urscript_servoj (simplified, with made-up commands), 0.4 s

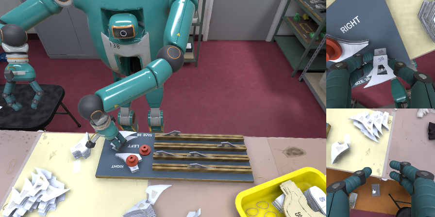R joints 23 66 -10 132 51 -88 123, 434 -321 187, 54 0 -84, 22 -96 14, 33, tips 0 -26 145, 12 25 146, -12 25 147. L joints 77 9 -57 51 66 -97 109, 496 -12 61, -15 7 -99, -54 -84 3, 26, tips 0 22 145, 12 -21 147, -12 -21 147. Torso joints 481. Base. Camera 913 195 716, -67 -4 -74, -4 100 -1
right: servoj([0.4072, 1.1542, -0.1697, 2.3125, 0.8885, -1.5319, 2.1440])
right: rq_move(188)
right: set_thumb([0.000, -0.026, 0.145])
right: set_index([0.012, 0.025, 0.146])
right: set_middle([-0.012, 0.025, 0.147])
left: servoj([1.3508, 0.1642, -0.9913, 0.8857, 1.1518, -1.6949, 1.8988])
left: rq_move(202)
left: set_thumb([0.000, 0.022, 0.145])
left: set_index([0.012, -0.021, 0.147])
left: set_middle([-0.012, -0.021, 0.147])
set_torso([0.481])
set_base([0.000, 0.000, 0.0000])

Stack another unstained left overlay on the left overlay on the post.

right: rq_move(187)
left: servoj([1.3419, 0.1455, -1.0016, 0.8474, 1.1372, -1.6739, 1.8819])
left: rq_move(207)
left: set_thumb([0.000, 0.021, 0.146])
left: set_middle([-0.012, -0.020, 0.147])
